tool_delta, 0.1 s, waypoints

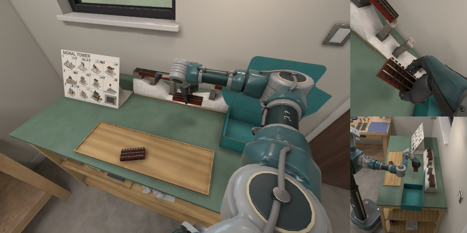R 64 450 565, 15 99 -4, 30 0 95, 43, tips 15 15 124, 24 73 126, 7 73 125, -10 43 56, -22 41 51. Base. Head -42 46. Camera 609, 0 72 69, 100 0 0

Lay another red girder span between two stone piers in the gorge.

R478574478500499500485t501520497i498488498m500490497r500500500l500500500 B500500500 E503499
